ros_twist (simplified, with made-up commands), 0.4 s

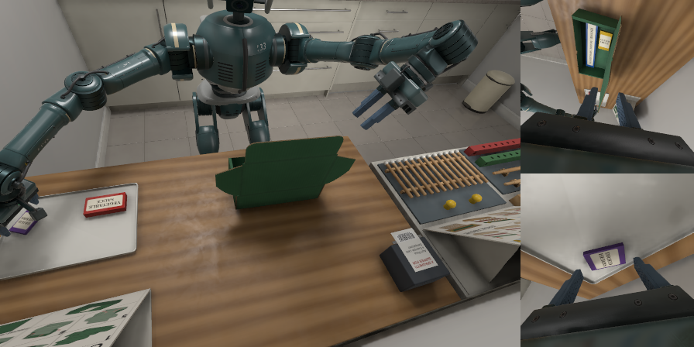R 465 -697 39, -16 -34 -93, 90 -44 1, 91. L 570 183 354, -5 -54 -84, 100 -5 -2, 35. Base. Camera 957 -220 712, -59 25 -77, 27 96 10

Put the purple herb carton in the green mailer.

right_twist: {linear: {x: 0.000, y: -0.001, z: -0.043}, angular: {x: 0.00, y: 0.00, z: 0.00}}
right_gripper: {position: 0.091}
left_twist: {linear: {x: 0.000, y: 0.000, z: 0.000}, angular: {x: 0.00, y: 0.00, z: 0.00}}
left_gripper: {position: 0.035}
cmd_vel: {linear: {x: 0.000, y: 0.000}, angular: {z: 0.000}}
